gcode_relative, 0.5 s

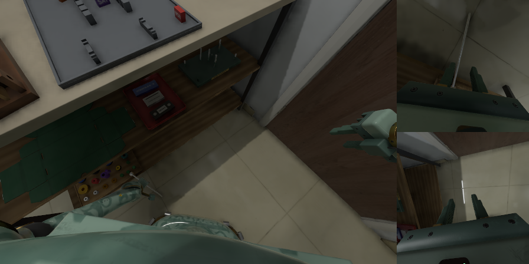R 506 -374 641, 34 0 -94, -60 -77 -22, 40. L 295 330 158, 10 18 -98, -88 47 0, 36. Base. Head 8 66. Camera 308 9 1000, 40 6 -91, 14 -99 0

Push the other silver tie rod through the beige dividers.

M100 (base) 22.0 34.3 0.0
